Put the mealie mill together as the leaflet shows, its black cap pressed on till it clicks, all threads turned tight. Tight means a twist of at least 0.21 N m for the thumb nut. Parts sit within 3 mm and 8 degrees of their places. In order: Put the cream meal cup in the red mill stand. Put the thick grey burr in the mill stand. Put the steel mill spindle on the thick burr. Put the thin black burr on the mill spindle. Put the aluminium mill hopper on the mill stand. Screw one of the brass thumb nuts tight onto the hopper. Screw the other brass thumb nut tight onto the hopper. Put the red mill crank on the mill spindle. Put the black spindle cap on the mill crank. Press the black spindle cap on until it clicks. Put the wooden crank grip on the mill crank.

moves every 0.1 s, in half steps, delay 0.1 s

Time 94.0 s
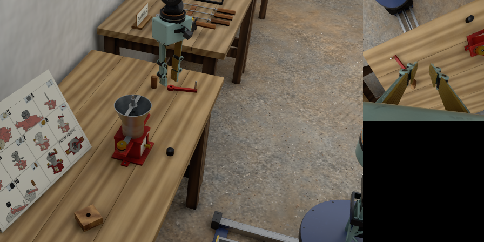C538 R502740626500600499430499429043e574563607

R534546580503434499500
R529540571502440501500
R525532557502452501500
R518522540503466499500
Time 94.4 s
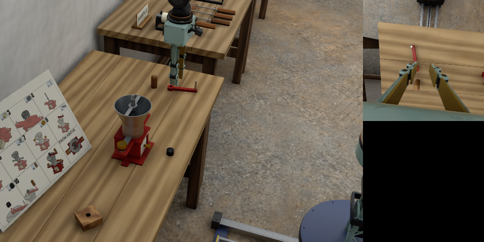C538 R509749643500600499471499404043e574569620

R510514525503478499500
R506506514502488501500
R504504509502494501500
hold
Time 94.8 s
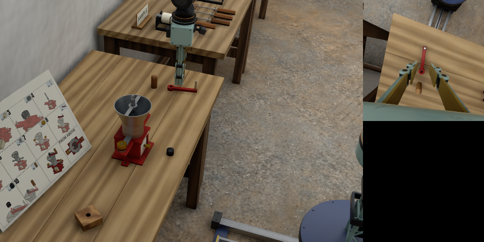C538 R512752649500600499489499401043e575571624

hold
hold
R500514500
R500530500
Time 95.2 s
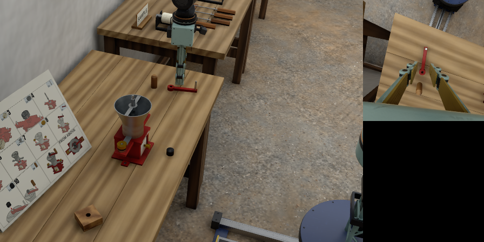C538 R512753649500600499490499400043e575571624

R500542500
R500542500502498501500
R500536500
R500528500
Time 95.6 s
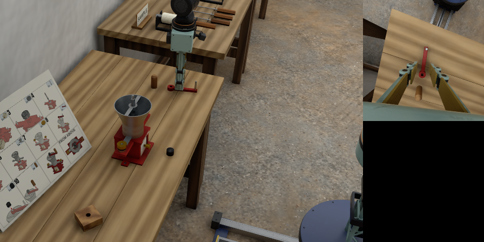C538 R512760650500600500491500400043e572577625

R500516500
hold
hold
R500500500500500500460
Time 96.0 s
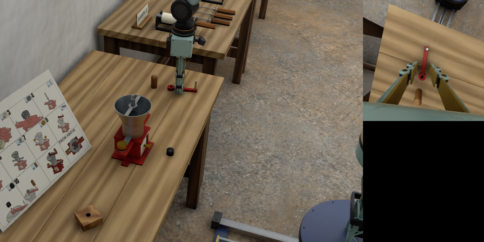C538 R512764649500600500491500400043e570579626

R500500500500500500460
R500498500500500500460
hold
hold
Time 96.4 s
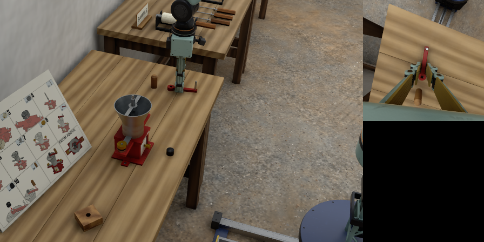C538 R512764649500600500491500400015e570579626

hold
hold
hold
R498478495500498500500
R496456487500494500500
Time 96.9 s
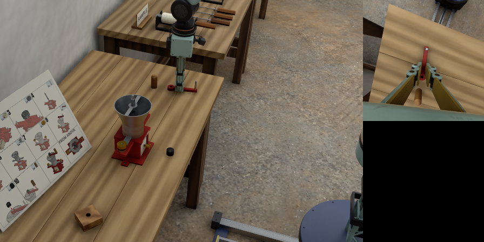C538 R512764649500600500491500400013e570579626

R486440462500484500500
R474440436499472497500
R467440419499464497500
R464440415501462498500
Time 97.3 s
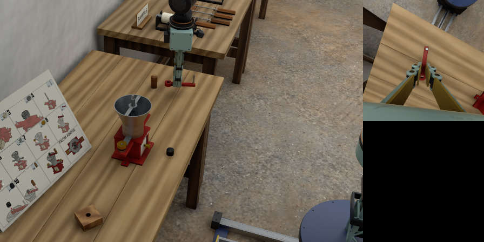C538 R508752640500600500506500400013e572571619

R464440415500462500500
R465442413498462499500
R464442415498462499500
R464442415498462499500
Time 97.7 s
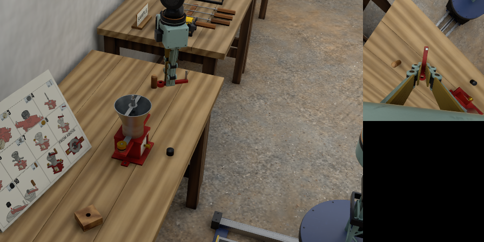C538 R501739622500600501534501406013e573564605

R465442413498462499500
R465440413497462501500
R466444416497464501500
R466442416497464501500
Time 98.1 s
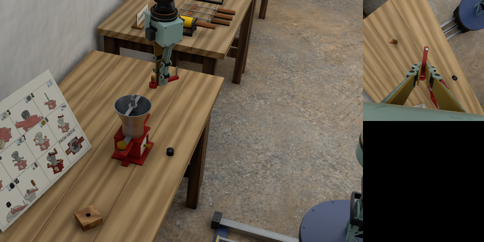C538 R493727604500600501558501419013e574558592

R464440415498462499500
R465442413498462499500
R464444415498462499500
R464444415497462501500
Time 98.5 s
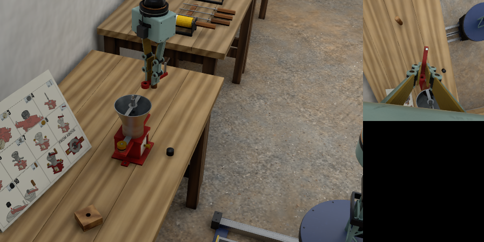C538 R485715586500600501578500438013e575555581

R466444416497462501500
R467446419497464501500
R472462427497470501500
R477482444498476499500
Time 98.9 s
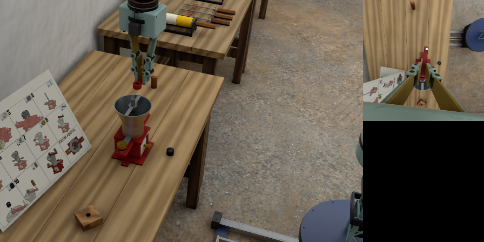C538 R478703568500600501592500462013e576553570

R484500465499484502500
R491510482499492502500
R498512495
R500508500
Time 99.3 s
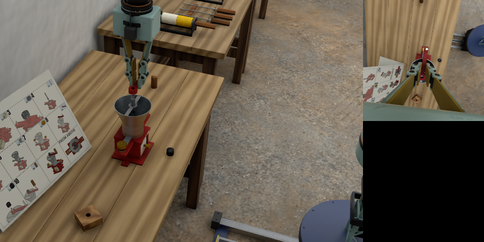C538 R475703562500600501596500471013e575555565

R502502501
R500500500
hold
hold
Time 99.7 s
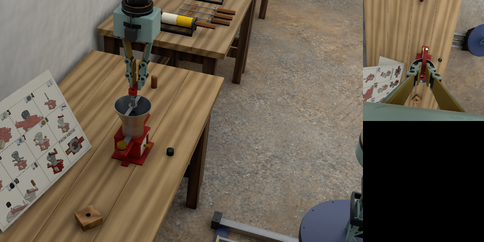C538 R475704562500600500596500471013e575555566

hold
R501504498
R501508498
R501512498
R500512500
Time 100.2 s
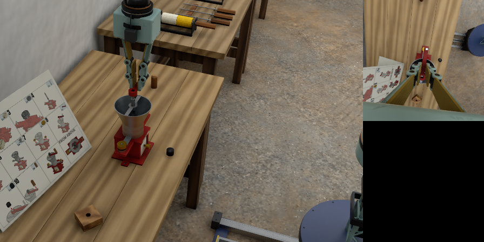C538 R475705562500600500596500471013e574556565

R500510500
R500510500
R500510500
R500512500
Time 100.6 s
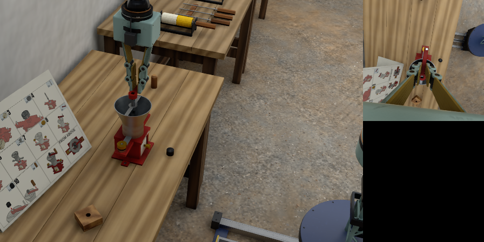C538 R475708561500600500596500471013e573557565

R502510501
R502510501
R500510500
R500510500
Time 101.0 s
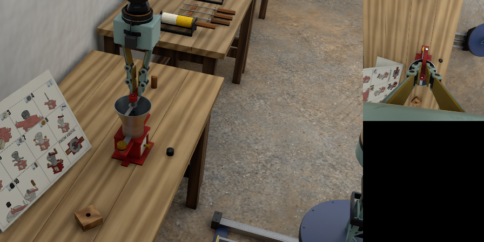C538 R475710561500600500596500471013e572558565

R500510500
R500510500
hold
R500498500
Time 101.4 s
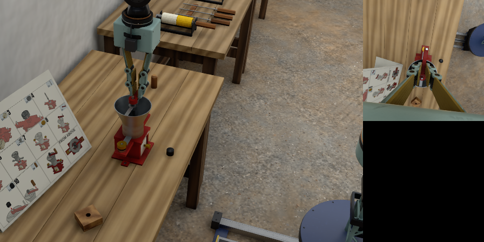C538 R475712561500600500596500471014e572559565

hold
hold
R500500500
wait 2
R500500500500500500511
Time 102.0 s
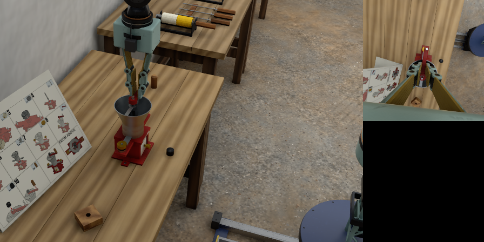C538 R475712561500600500596500471013e572560565

hold
hold
hold
R500500500500500500504
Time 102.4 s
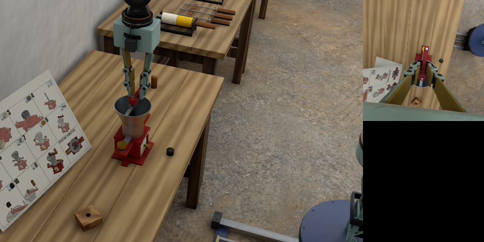C538 R475712562500600500596500471025e572560565

R500484500
R500462500500500500510
R518446496500494500500
R542446488500488500508
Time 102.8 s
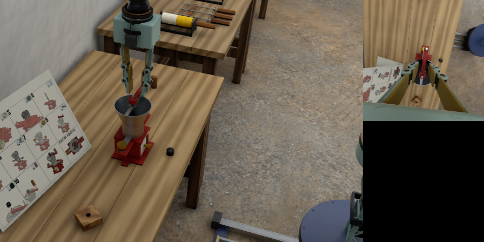C538 R475707561499600500596501471039e573558565

R567474478500484500500
R583510472501480498505
R588544472500478496500
R588556472500478496500
